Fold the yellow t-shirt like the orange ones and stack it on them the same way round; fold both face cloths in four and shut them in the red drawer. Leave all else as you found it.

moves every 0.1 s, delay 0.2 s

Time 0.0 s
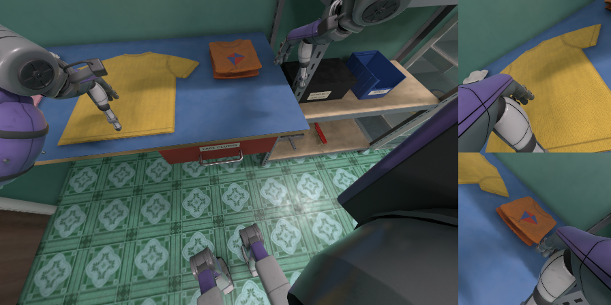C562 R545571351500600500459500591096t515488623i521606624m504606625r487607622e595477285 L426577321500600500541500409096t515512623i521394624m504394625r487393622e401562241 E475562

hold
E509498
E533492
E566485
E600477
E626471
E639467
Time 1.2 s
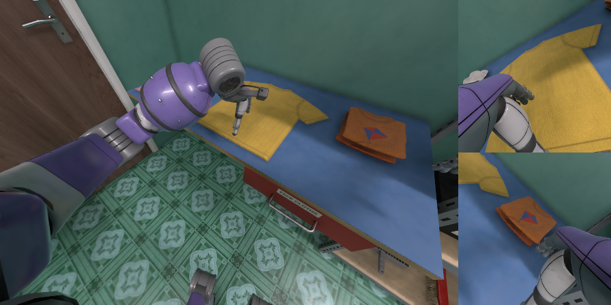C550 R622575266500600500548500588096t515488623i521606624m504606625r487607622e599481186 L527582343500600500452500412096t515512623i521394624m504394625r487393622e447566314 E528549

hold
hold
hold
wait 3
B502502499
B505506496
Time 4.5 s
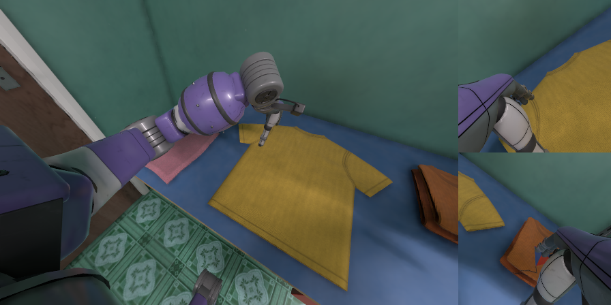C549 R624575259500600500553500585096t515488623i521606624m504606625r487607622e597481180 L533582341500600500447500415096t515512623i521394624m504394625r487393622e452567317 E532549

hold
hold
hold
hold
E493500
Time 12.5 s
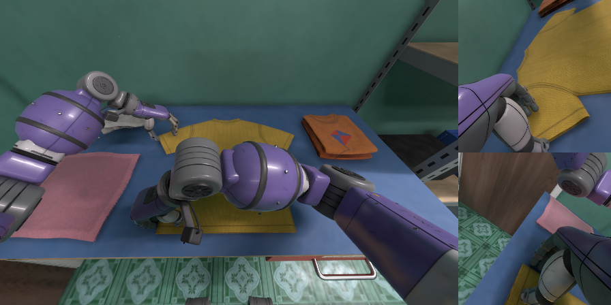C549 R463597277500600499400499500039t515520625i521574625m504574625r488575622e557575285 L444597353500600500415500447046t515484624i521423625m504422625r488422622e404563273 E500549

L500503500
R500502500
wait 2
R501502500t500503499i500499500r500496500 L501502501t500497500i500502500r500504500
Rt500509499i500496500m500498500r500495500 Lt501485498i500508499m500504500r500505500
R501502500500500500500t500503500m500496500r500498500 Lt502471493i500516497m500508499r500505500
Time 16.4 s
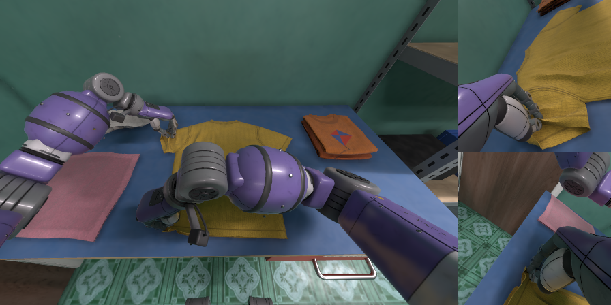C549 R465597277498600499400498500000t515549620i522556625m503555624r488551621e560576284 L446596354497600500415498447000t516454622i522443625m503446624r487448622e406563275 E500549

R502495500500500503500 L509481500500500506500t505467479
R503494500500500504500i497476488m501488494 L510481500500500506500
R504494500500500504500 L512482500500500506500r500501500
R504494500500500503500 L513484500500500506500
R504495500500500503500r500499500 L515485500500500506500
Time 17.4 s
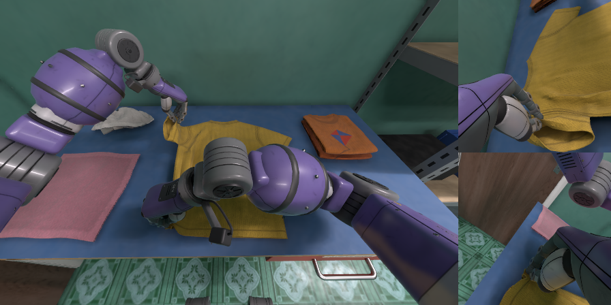C549 R469591277486599500401486500000t515550620i522555626m503556625r488550622e567576282 L458578354475597500418479447000t516454622i523444626m503447624r488450622e413552286 E500549

R506497500500500503500 L522492499500500505500i497525488
R506497500500500504500 L522494499500500506500
R507498500500500504500 L522495500500500506500
R507498500500500503500 L523497500500500506500
R506499500500500503500 L523498500500500506500
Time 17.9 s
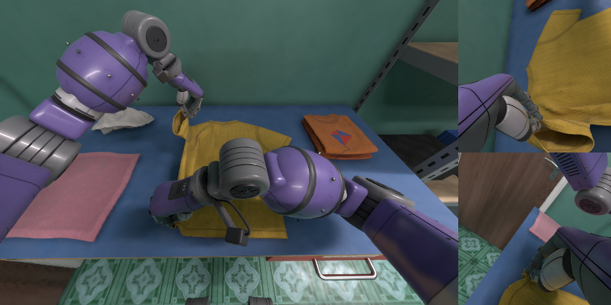C549 R472590277479598500402479500000t515550620i522555625m503556625r488550622e573577279 L471574354464593500421469447000t515454622i521443626m503447623r488450622e422548291 E500549

R506499499500500503500 L522500500500500506500
L515500500
hold
hold
hold
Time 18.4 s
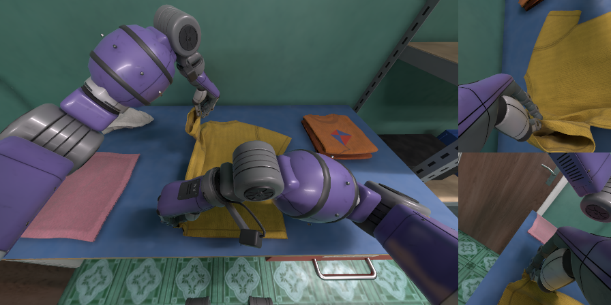C549 R474589277476597500403476500000t515550620i522555625m503556625r488550622e577578277 L478573354458591500423464447000t515454622i521443626m503447623r488450622e430546295 E500549

hold
hold
L500500500
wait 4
R503500500500500502500 L510502500500500503500
R506501500500500503500 L519503500500500505500
R508501500500500504500 L523505499500500506500
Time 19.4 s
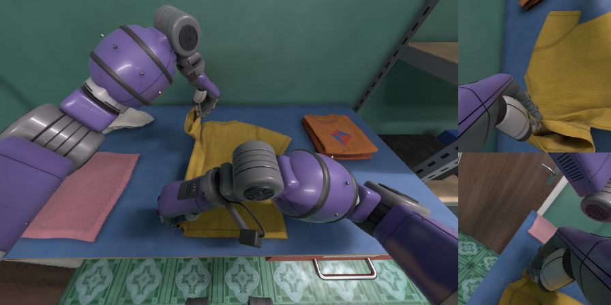C549 R475589277475597500403475500000t515550620i522555625m503556625r488550622e578578276 L481574354456590500424463447000t515454622i521443626m503447623r488450622e432546295 E500549

R506501500500500503500 L521506500500500506500
R505502500500500503500 L520508500500500506500
R505502500500500503500 L519509500500500506500
R506503500500500504500 L518511499500500506500
R505503500499500503500 L517512499500500506500
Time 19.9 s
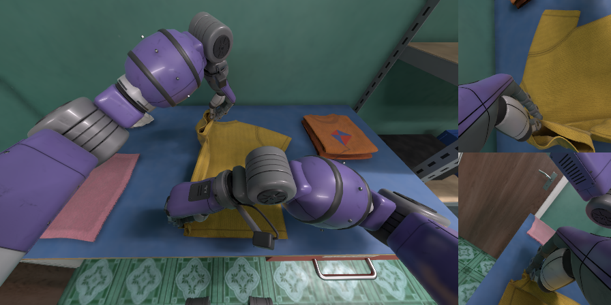C549 R477590277469595500405469499000t515550620i522555625m503556625r488550622e583579272 L491578353446584500429454447000t515454622i521443626m503447623r488450622e443545298 E500549

R504504500500500503500 L516514500500500506500
R504504500500500503500 L514515500501500506500
R504505500500500503500 L513516500501501505500
R503505500500500504500 L511517500500501505500
R502505500500500504500 L508517500500500506500
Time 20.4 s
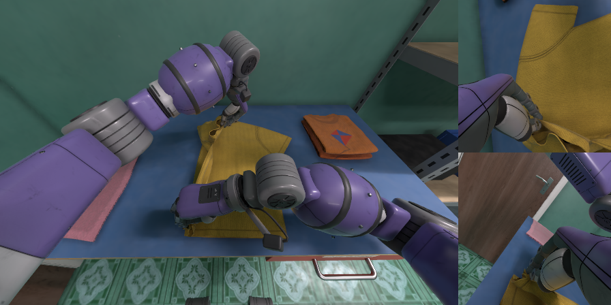C549 R479592277463593500407463499000t515550620i522555625m503556625r488550622e588580267 L498585353437578500434447447000t515454622i521443626m503447624r488450622e454546298 E500549

R503505500500500503500 L507518500500500506500
R502506500500500503500 L505519500500500506500
R501506500500500503500 L503518500500500505500
L502511500500500503500
hold
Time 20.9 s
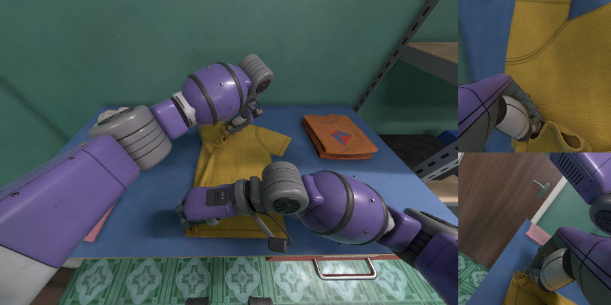C549 R480595277458591500409458499000t515550620i522555625m503556625r488550622e592581263 L501594353430571500440440447000t515454622i521443626m503447624r488450622e461549297 E500549

R500501500
hold
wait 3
L503500501e503494501
Rt505527483 L507499501t506468480e506491501
R502500500t504518490i498483492m501492496r500503500 L508498502t504477488i499518492m502505498r500497500e509491501
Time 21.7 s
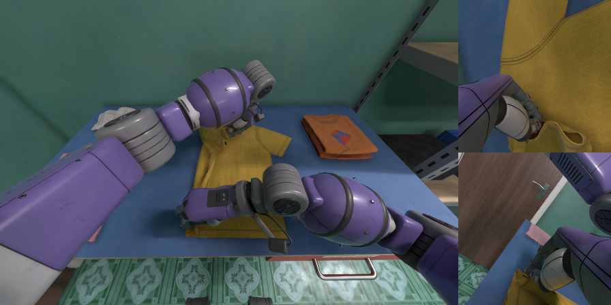C549 R480595277458591500409458500000t515550620i522555625m503556625r488550622e592581262 L501595353430571500440440447000t515454622i521443626m503447624r488450622e463548297 E500549

R505500499t501501500i499494497m501497499r500505500 L507499501t501495498i500508497m502500500r500495500e508493501
R506500500t500482504i500507500m501507500r500508499 L506499501t500514502i500495499m501491501r500492499e506493501
R506500500t501485504i500502500m501502500r500506500 L504499500t499511503i499499500m500496501r500495500e504495501
R508500500500500498500t501480503i500508500m500507500r500509500 L503499500t499517503i499493500m500492501r500491500e503495501
R510500500500500496500t500493501i500503500m500502500r500504501 L505498500t500507501i500497500m500497500r500495500e505493501
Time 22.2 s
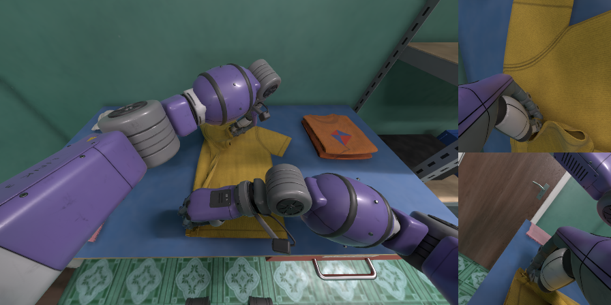C549 R482595277458591500409458500005t515539623i521559625m504560625r488558621e594580261 L505594354429571500440440447007t515463623i521441625m504441625r488443621e466544297 E500549

R514499501500500495500t500492500i500507500m500507500r500508500 L508496500500500499500t500508500i500492500m500493500r500491500e506493500
R517498501500500494500t500498500i500503500m500502500r500503500 L510495500500500498500t500500499i500499500m500499500r500498500e507493500
R518498501500500492500t500493500i500507500m500507500r500507500 L512491500500500495500t500505500i500494500m500495500r500494500e503491501
R518497500500500491500t500498500i500503500m500502500r500503500 L513488499500500492500t500502500i500498500m500498500r500498500e496488502
R516494502500500490500t500494500i500506500m500506500r500506500 L512485497500500489500t500507500i500493500m500493500r500493500e489487504
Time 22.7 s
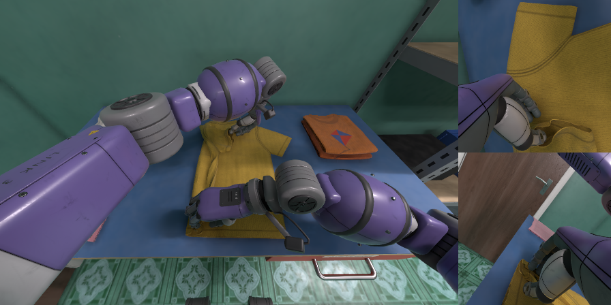C549 R490595277467594500406467500023t515527624i521566625m504566625r488567622e599575262 L509592354432573500438442447022t515472624i521435625m504435625r487434621e469540298 E500549

R514490504500500490500t500497500i500503500m500502500r500503500 L510482496500500488500t500502500i500498500m500498500r500498500e484487504
R509485506500500490500t500495500i500504500m500504500r500504500 L507482495500500488500t500506500i500494500m500494500r500494500e481489504
R506483506500500491500m500503500 L503483495500500489500i500496500e480495503
R503488504 L500489497500500493500r500497500
R501496502500500498500
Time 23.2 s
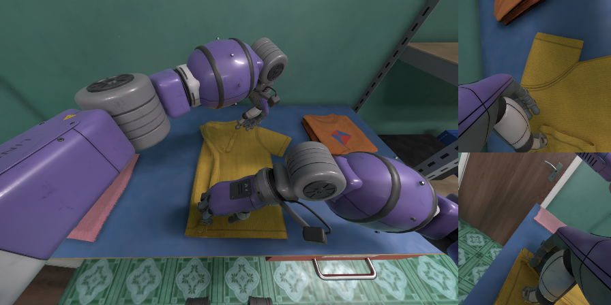C549 R498589279484599500401484500036t515521624i521572625m504572625r487573622e598568269 L515583352448585500427456447038t515479624i521427625m504427625r487426621e460535299 E500549

hold
hold
R500500500 L500500500
hold
hold
R503499500 L497499498500500499500
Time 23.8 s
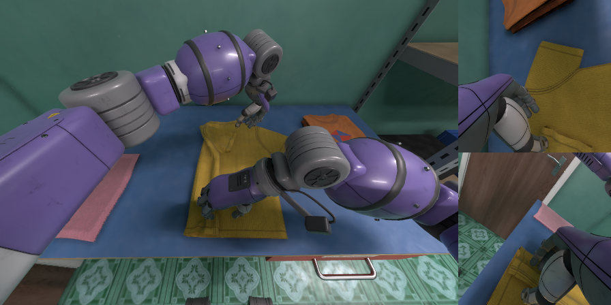C549 R498588279486599500401486500038t515520624i521573625m504574625r487574622e598567270 L515582352450587500426458447040t515481624i521426625m504426625r487425621e459535300 E500549

R509498501499501499500i500501500r500501500 L493497495500501497500
R517496503499503498500 L487494491499501495500
R524495504500504496500t500499500m500501500 L482492486498502493500
R531493506500505495500i500501500r500501500 L478491481498503491500
R534492508500506495500 L477491477499503489500
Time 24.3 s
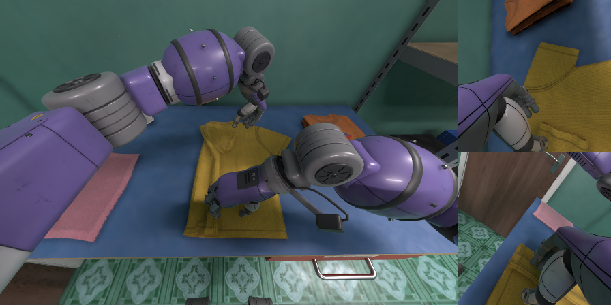C549 R505587280489599500401489503038t515520624i521574625m504574625r487574622e603563267 L510580348456590500423463449040t515481624i521426625m504426625r487425621e448536300 E500549

R536492511499507495500t500499500i500501500m500501500r500501500 L480493474498504489500
R536494513499506495500 L484497471498505490500
R536495515499506495500t500499500i500501500m500501500r500501500 L488499468498506491500e465509488
R535495515500507496500 L490500466498507491500e468508487
R535495517500507497500t500499500i500501500m500501500r500501500 L491501464497507492500
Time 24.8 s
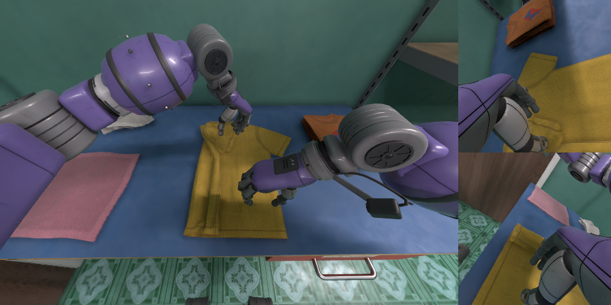C549 R524583286497600500401497515041t515519624i521575625m504575625r487576622e615553256 L501577334474597502413477456040t515481624i521426625m504426625r487425621e426541294 E500549

R537496520500507499500 L492502463497507492500
R537497523500508500500t500499500i500501500r500501500 L494503464498507492500
R538497526500508500500 L496502465498507491500
R535497528500507499500t500499500i500501500m500501500r500501500 L498502466498507493500
R530498530500507499500e502493498 L502503469499506495500
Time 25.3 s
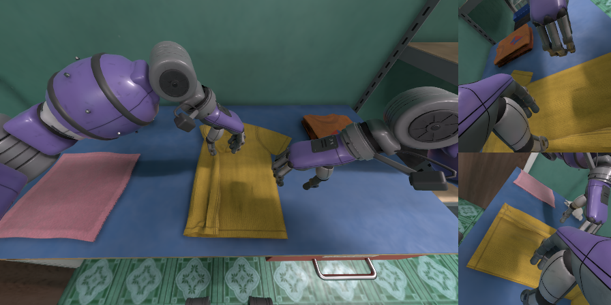C549 R544580297499600500404499528043t515518624i521576625m504576625r487577622e622544245 L498578314490599501405490469040t515481624i521426625m504426625r487425621e412547286 E500549

R524498532500508499500t500498500i500501500r500501500 L508504470499506497500
R516499531500508500500 L513504470499506498500
R508500533500507500500 L519504470499505499500
R503501537501505500500 L523505470499505499500
R499504539500504499500 L525507471499505498500e518506509
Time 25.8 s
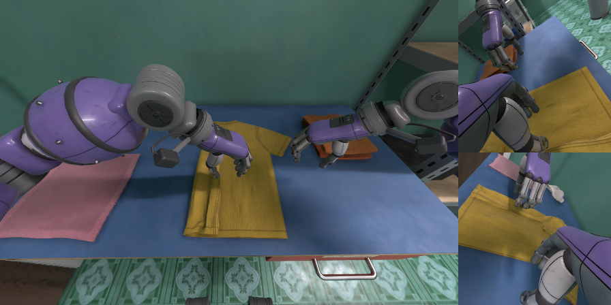C549 R555580314499600500409499541046t514516624i521577625m504577625r487578622e621545249 L503580298495600501402496479040t515481624i521426625m504426625r487425621e411551284 E500549

R498505542500505499500 L527507472500505498500
R497507544501505500500 L528508474500506498500
R497509544501504500500 L528509475500506498500
R496510540501504500500 L526510478500505498500
R496512536501505499500 L524511480499505498500
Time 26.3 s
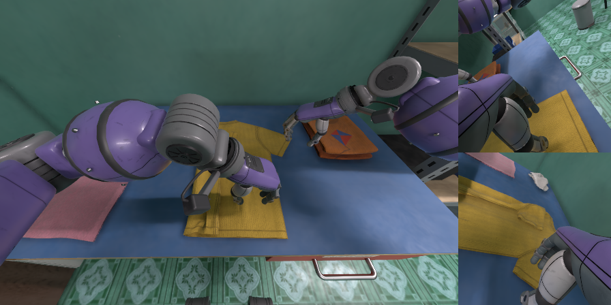C549 R554583336499600499412500548046t515516624i521577625m504577625r487578622e611551265 L517584283498600501401498489040t515481624i521426625m504426625r487425621e423556289 E500549

R496515529501504499500e484503517 L520514483499504499500
R496518520501502500500 L515517488500503499500
R497518513 L511517491
R497517508 L507514494500501500500
R498514504 L504511497
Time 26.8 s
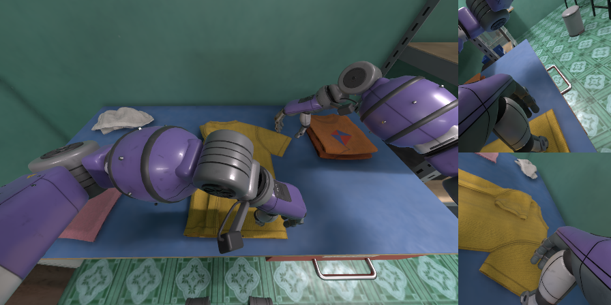C549 R552592350499600500415500552046t515516624i521577625m504577625r487578622e602554273 L527592275500600500400500496040t515481624i521426625m504426625r487425621e432563290 E500549

R499512501 L502510499
R500509500 L501509500
R500507500 L500507500
R500505500 L500506500
R500504500 L500505500
